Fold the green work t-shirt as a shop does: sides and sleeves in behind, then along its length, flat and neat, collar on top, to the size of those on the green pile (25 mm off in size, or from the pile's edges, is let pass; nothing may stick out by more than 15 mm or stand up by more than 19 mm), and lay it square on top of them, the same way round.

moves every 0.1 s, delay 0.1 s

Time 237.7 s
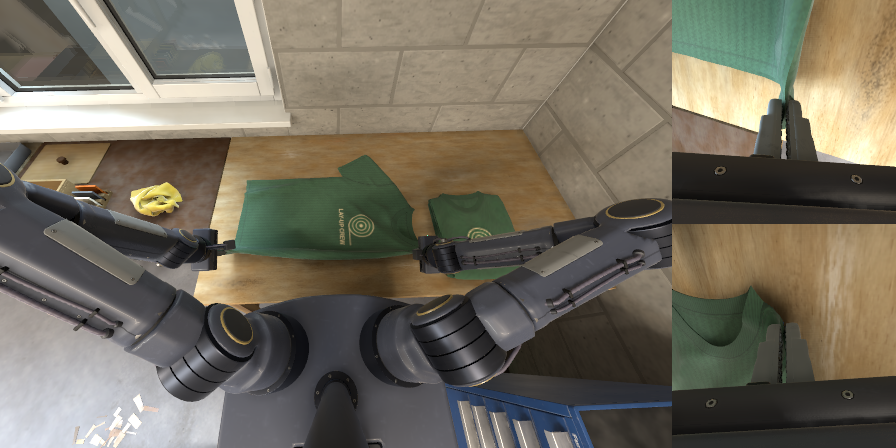C561 R570699331499591542503542409004e622587294 L411680325499593536503536407004e401549286 E498561

R501504495e507511492 L501520479494500500500
R500503496e505509494 L502519480495500500500
R500502497 L502518480495500500500
R500501497 L501518481495500500500
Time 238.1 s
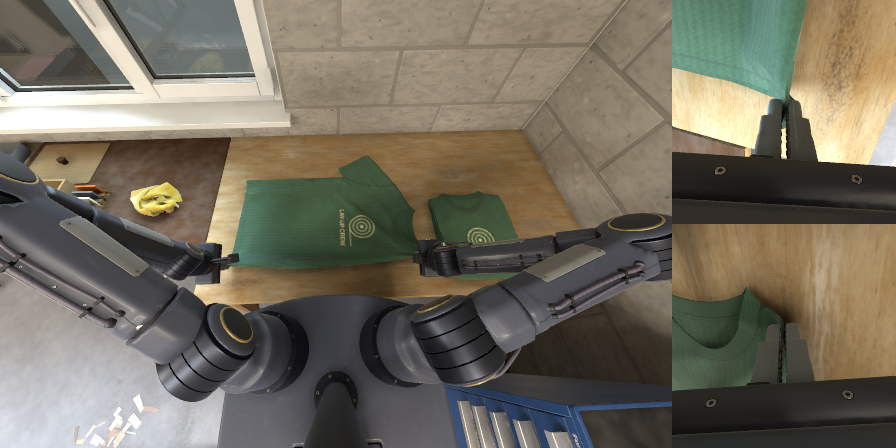C561 R571701330498591542503542409004e625592290 L412689316499596528503528404004e397555291 E498561

R500501498 L501517482495500500500
L500516483496500500500
L500515484497500499500
L500515484497500499500
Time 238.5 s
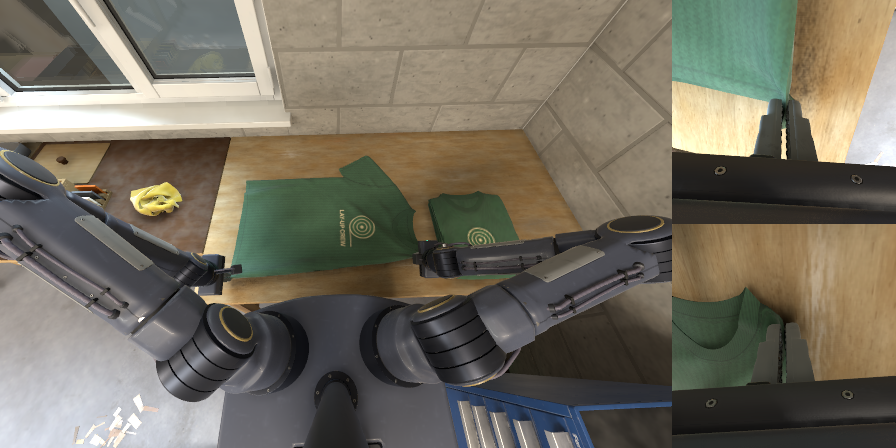C561 R571702329498591542503542409004e625593290 L412695309499598522503522403004e394562296 E498561

R500499499 L500514485497500500500
L501512487497500500500e492516504
L501507492e494509502
Le498503501
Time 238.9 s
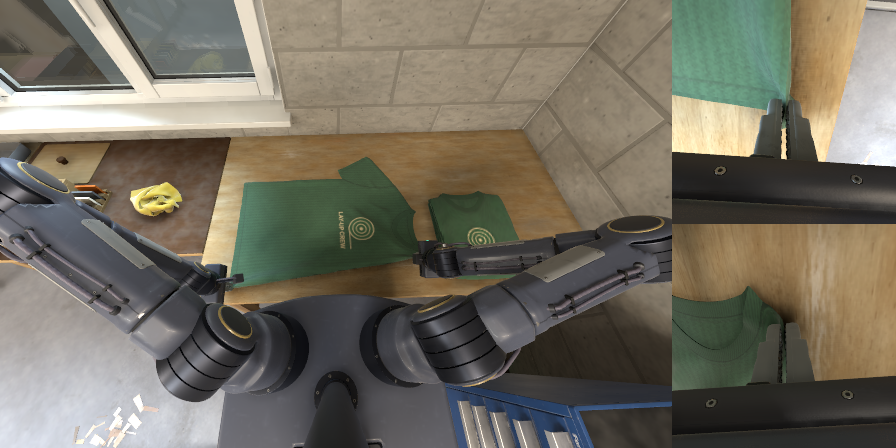C561 R571702329498591542503542409004e625593290 L412702303500598518503518402004e390570298 E498561

R500500499
hold
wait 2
L500500499500500500529
hold
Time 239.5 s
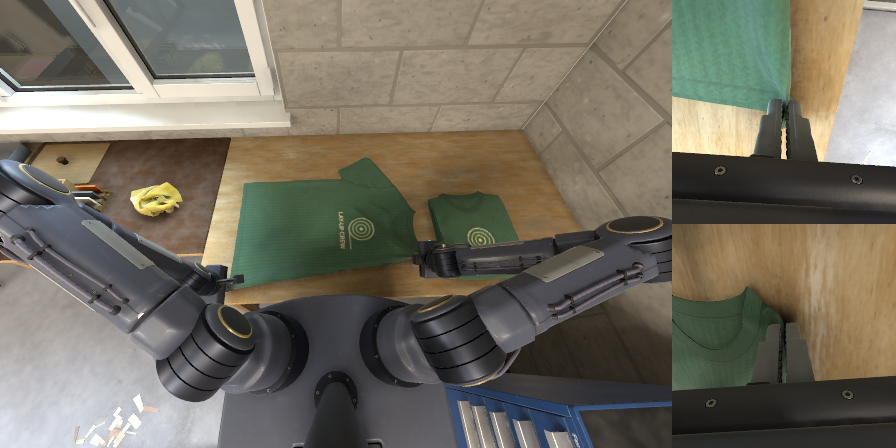C561 R571702329499591542503542409004e625594290 L412703303500598518503518402004e389571298 E498561

hold
hold
hold
hold
